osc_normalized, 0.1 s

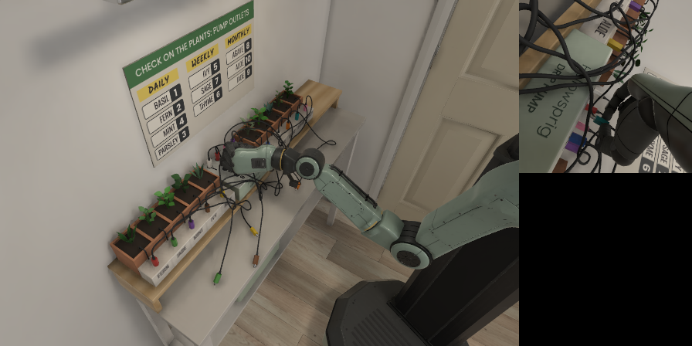R 374 -635 197, -3 -98 -19, 100 -4 5, 0, tips 22 41 129, 26 66 131, 8 53 79, -13 51 70. Base. Camera 733 48 884, -39 -57 -72, -83 56 0

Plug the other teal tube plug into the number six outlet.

[0.000, 0.000, 0.000, 0.000, 0.000, 0.000, 1.00, 0.004, 0.007, -0.001, 0.000, 0.000, 0.000, 0.000, 0.007, -0.003, 0.000, 0.007, -0.004, 0.000, 0.000, 0.000]
